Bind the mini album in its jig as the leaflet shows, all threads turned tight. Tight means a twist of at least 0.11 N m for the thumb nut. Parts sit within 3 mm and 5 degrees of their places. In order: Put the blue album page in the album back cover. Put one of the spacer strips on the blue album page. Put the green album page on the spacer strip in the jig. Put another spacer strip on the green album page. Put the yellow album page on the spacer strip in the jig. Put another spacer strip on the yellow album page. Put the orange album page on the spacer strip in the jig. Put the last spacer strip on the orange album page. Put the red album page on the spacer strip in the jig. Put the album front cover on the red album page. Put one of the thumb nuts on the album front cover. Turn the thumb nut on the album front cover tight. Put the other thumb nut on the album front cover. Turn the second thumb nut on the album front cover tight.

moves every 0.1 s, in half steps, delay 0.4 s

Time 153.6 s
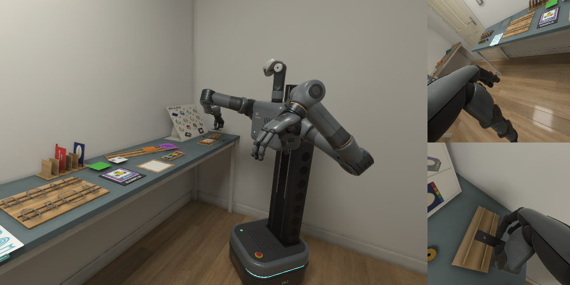C516 R511599699489599494551511586006t517530608i525559609m506545565r487542558e492521598 L550554414500600500594500534096t517513622i529394623m506393625r482393621e636567438

R452500410492510475500e530558409
R450500416491512468500e526548438
R452502428493512467500e519540460
R456504435494510468500e512534477
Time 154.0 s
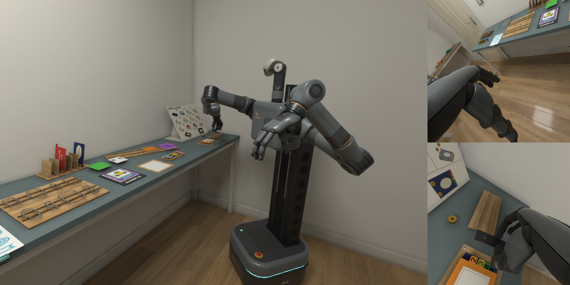C516 R504598675485599494553514583006t517530608i525559609m506545565r487542558e499522569 L550553414499600500594501534096t517513622i529394623m506393625r482393621e636567438

R463518447494508474500e504530489
R473534462494506481500e497518500
R486542480497504490500e494512508
R493538495e494514508
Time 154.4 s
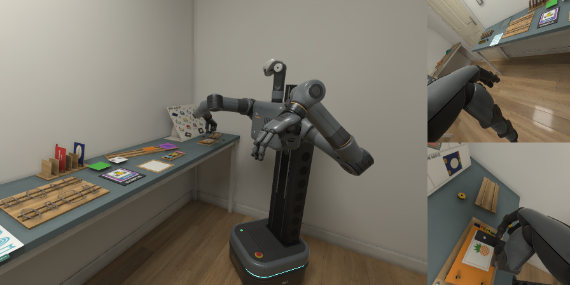C516 R496598659502600491561506579006t517530608i525559609m506545565r487542558e503529559 L550554414499600500594501534096t517513622i529394623m506393625r482393621e636567438

R498524501e495510507
hold
hold
hold
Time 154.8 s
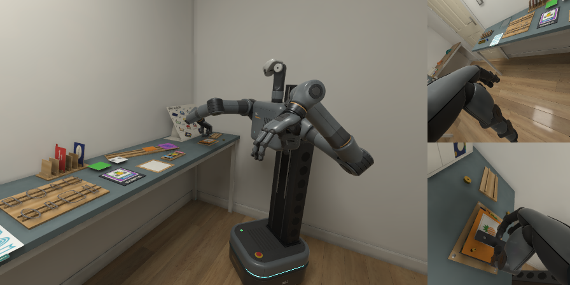C516 R490604650516598488565499576006t517530608i525559609m506545565r487542558e504534558 L550554414499600500594500534096t517513622i529394623m506393625r482393621e636567438

R497502487505502509500e511484485
R495506475510504518500e522474473
R496508477509504516500e519478479
R500508487505502509500e511488488
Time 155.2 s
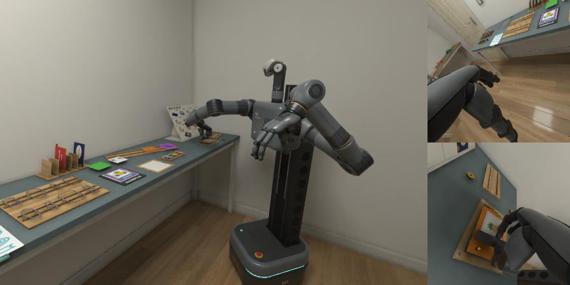C516 R490607650516598487565499576006t517530608i525559609m506545565r487542558e503535559 L550554414499600500594501534096t517513622i529394623m506393625r482393621e636567438

R499508496e503490497
R497508500e498488504
R497508500e497488505
R502506499e498488504
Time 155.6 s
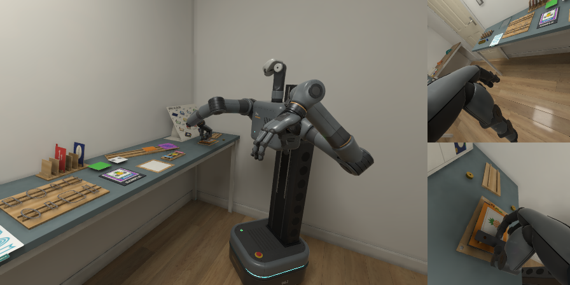C516 R489608647507599492567501574006t517530608i525559609m506545565r487542558e506531555 L550554414499600500594501534096t517513622i529394623m506393625r482393621e636567438

R502504499e498488504
R502506499e498490504
R500506500e498494504
R500508500e498502501
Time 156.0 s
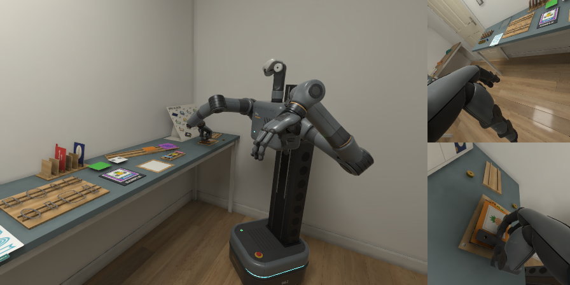C516 R489610646506600493567502574006t517530608i525559609m506545565r487542558e506529556 L550553415499600500594501534096t517513622i529394623m506393625r482393621e636567438

Re498502501
hold
hold
R501506502
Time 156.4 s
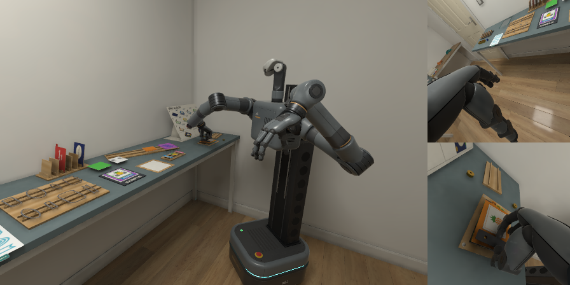C516 R489610646506600493567502574006t517530608i525559609m506545565r487542558e506527557 L550554414499600500594501534096t517513622i529394623m506393625r482393621e636567438

R501510502
hold
hold
R500502500t501503498i500498499
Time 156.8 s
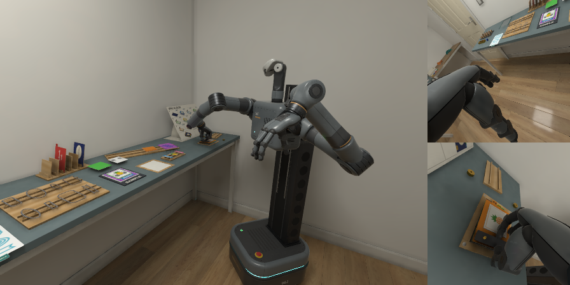C516 R489611646506600493567502574006t517530608i525559609m506545565r487542558e506527557 L550554414499600500594501534096t517513622i529394623m506393625r482393621e636567438

Rt500501500i500499500
Rt500499500i500501500
R500500500t500498500i500501500
Rt500498500i500502500
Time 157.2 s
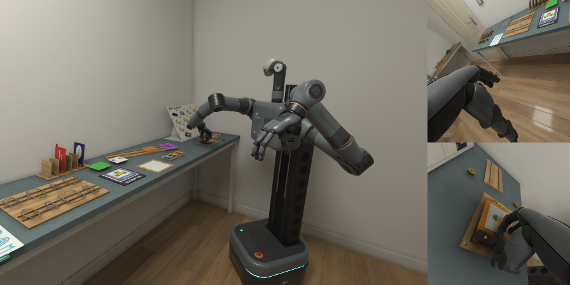C516 R489612646506600493567502574006t517529608i525559609m506545565r487542558e506527557 L550554414499600500594501534096t517513622i529394623m506393625r482393621e636567438

Rt500495500i501507500m500499503r500499503
Ri501508500m500500506r500499505
Rm500500506r500498506
Ri500504500m500500506r500499505
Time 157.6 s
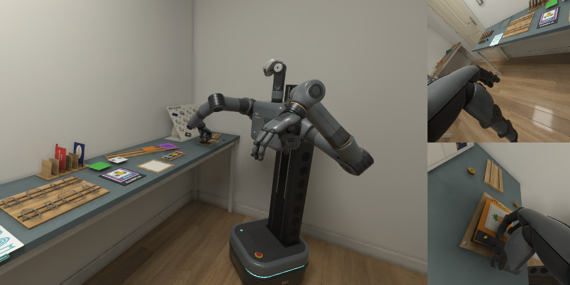C516 R489612646506600492567502574008t517528608i525560609m506545565r487542558e506527557 L550554414499600500594501534096t517513622i529394623m506393625r482393621e636567438

Rm500499504
Ri500503501m500500503
Ri500504501r500500501
Rm500500501
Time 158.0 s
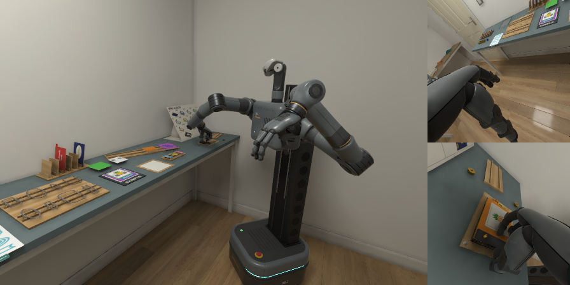C516 R489612646506600493567502574015t517524608i526566608m506544570r487541563e506527557 L550554414499600500594501534096t517513622i529394623m506393625r482393621e636567438

hold
R501496502
R501482502
R501464502i500503501
R501452502e510470494
R501446502i500499500e512466495
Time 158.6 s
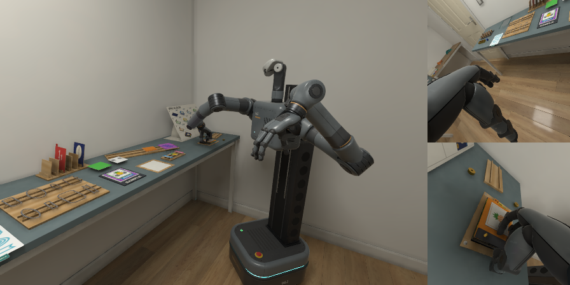C516 R489612646506600493567502574016t517524608i526568608m506544575r487540567e506527557 L550554414499600500594500534096t517513622i529394623m506393625r482393621e636567438

R501450502e512462498
R502462499i500498500e510460505
R500480500500502500500e505472503
R500494500e501490502
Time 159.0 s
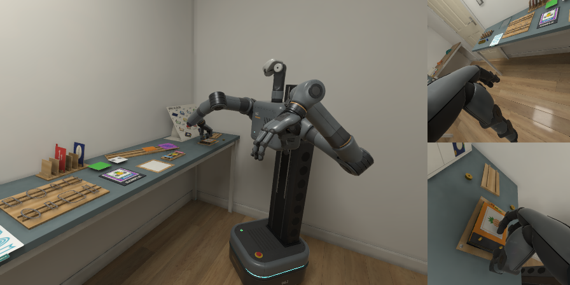C516 R489605646506600493567502574018t517524608i526571609m506544575r487540567e507524556 L550554414499600500594501534096t517513622i529394623m506393625r482393621e636567438

hold
hold
hold
Rt500498503i500504505m500500504
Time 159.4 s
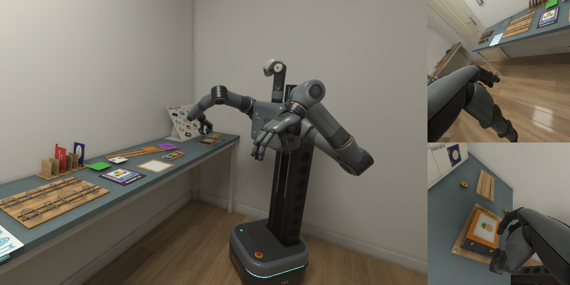C516 R489597646506600493567502574017t517523608i526569609m506544575r487540567e509517556 L550553414499600500594501534096t517513622i529394623m506393625r482393621e636567438

Rt500489512i501515513m500505522
Rt500475515i502528514m500529543
Rt500470510i502528508m500552542
Rt501477503i502520501m500554524
Rm500533505
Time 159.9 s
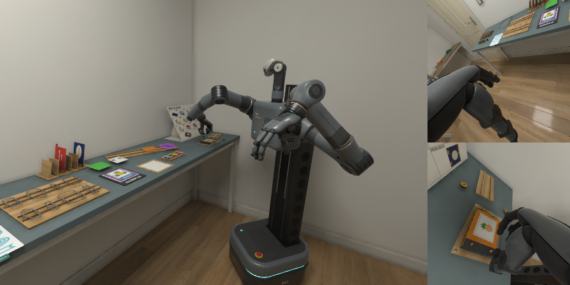C516 R489597646506600493567502574019t517522610i526572613m506543578r487540567e509516556 L550554414499600500594501534096t517513622i529394623m506393625r482393621e636567438

Rt500495499m500516500
hold
R497496503t500502501i500498501m500496500
R484478509503504503500t500508502i499492501m500489500e497514497
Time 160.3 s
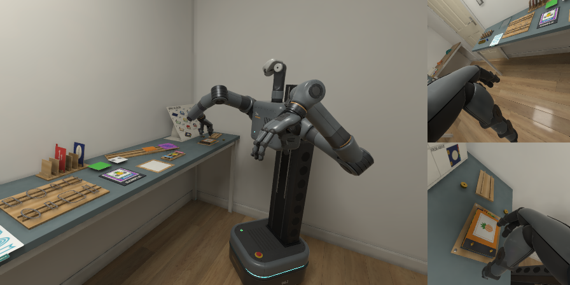C516 R489597646506600493567502574095t517490623i529605624m506597625r487540567e509516556 L550554414499600500594501534096t517513622i529394623m506393625r482393621e636567438

R469456516507512505500t500513502i499489501m500489500e492528499
R454438523508516506500t500512501i499489500m500488500e485526507
R444426527508520509500t500508500i499491499m500488500e479504525
R444424529508520509500i499491500m500488500e477488538
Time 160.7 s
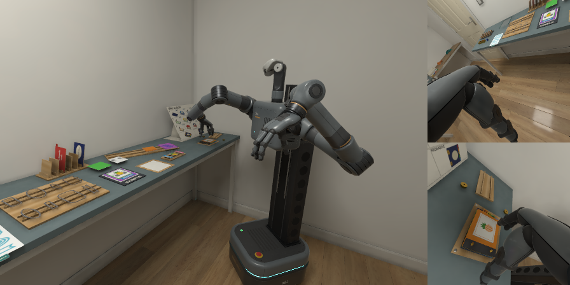C516 R488596647505600493568502574096t517489622i529603625m506602625r487540567e509517556 L550554414499600500594501534096t517513622i529394623m506393625r482393621e636567438

R446424530509520508500t500504499i499490500m500488500e478484539
R451434526508518506500t500509500i499489500m500488500e481486537
R457444521506514508500t500510500i499490500m500488500e484488534
R467454517505512506500t500509500i499488500m500488500e488490529
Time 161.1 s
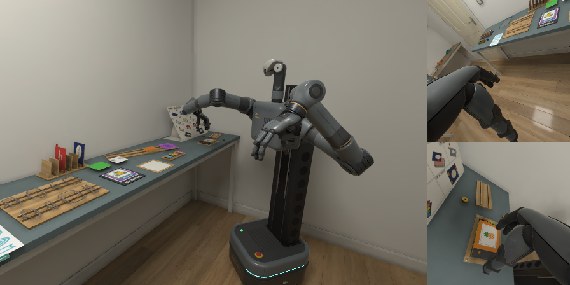C516 R477582652499600499577501564068t517503625i527588625m506586625r487540567e505519561 L550554414499600500594501534096t517513622i529394623m506393625r482393621e636567438

R475464514504510505500t500509500i499492500m500494500e491492523
R485482507t500510499i499493499m500496499e495496512
Rt500511499e500498503
Rt500501500i500497500m500498500
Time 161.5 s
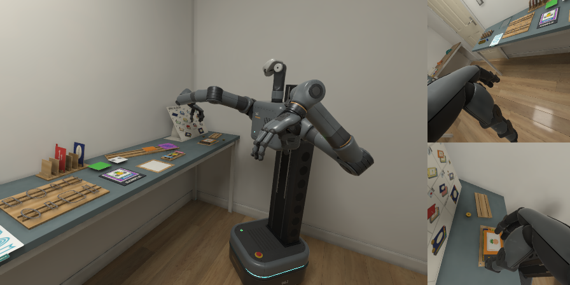C516 R467569657494600505584502554045t517512624i526575625m506571625r487540567e501517568 L550554414499600500594501534096t517513622i529394623m506393625r482393621e636567438

Rt500503499i500496499m500497499r500500498
Rt500503500i500499500m500500501r500500501
Rt500505500i500501500m500501500r500500501 B500500500
Rr500500501 B504500503
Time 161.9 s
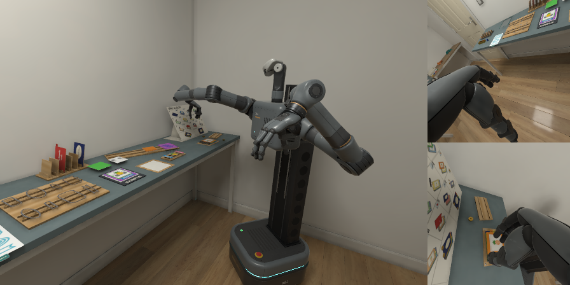C516 R465565659493600506586502551028t517522624i525566624m506566624r487540567e500516570 L550553415499600500594501534096t517513622i529394623m506393625r482393621e636567438

Rt500503499i500499500m500499499r500500499 B513500508
Rt500501500i500500501m500500501r500500499 B523500513
R493500495t500503500i500499500m500499500 B531500513
Rt499500501i500501500m500501500r500500501 B539500513
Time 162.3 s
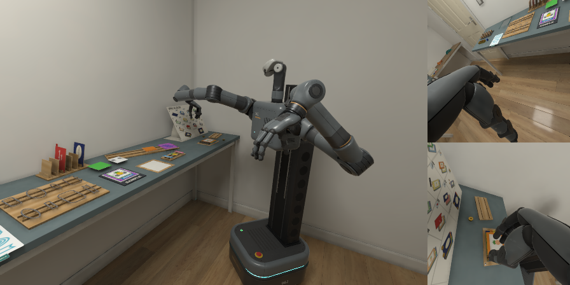C516 R465565658493600506586503552023t517526623i525565624m506565624r487540567e500516569 L550553414499600500594501534096t517513622i529394623m506393625r482393621e636567438

B547500519
B554500525
L499502496 B559500530
R497500495 B563500535
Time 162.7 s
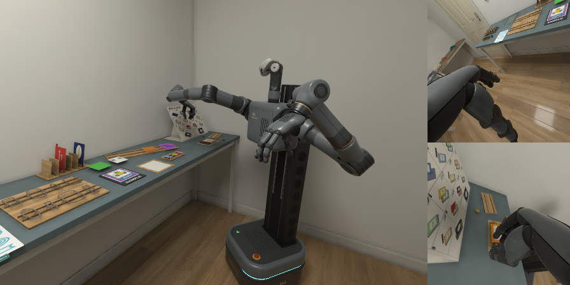C516 R451565647493600506582503557020t517528623i525565625m506565625r487540566e492516561 L551553408499600500592501539096t517513622i529394623m506393625r482393621e635567437

B566500539
B570501543
B569501545
B570501546
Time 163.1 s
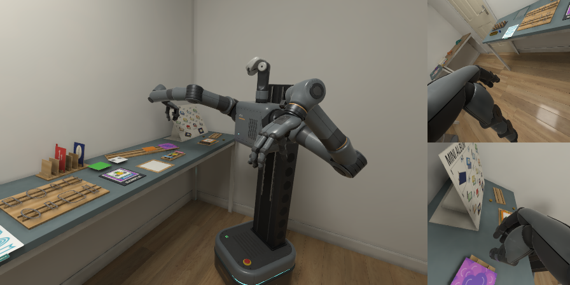C516 R422565624492600505577503564021t517528624i525566625m506566624r487540567e471516542 L543553396499600500588501547096t517513622i529394623m506393625r482393621e625567431

L502500499 B567501544
R502498499 L503500501 B565501544
B560501542
B554501538
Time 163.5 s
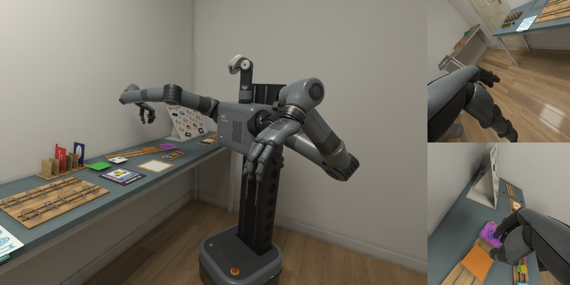C516 R384565584492600504567502574021t516528624i525566625m506566624r487540567e441516506 L536553375500600500581501559096t517513622i529394623m506393625r482393621e611567421

B548501533
B541501528
L501498502 B533500522
R503500505 B524500516
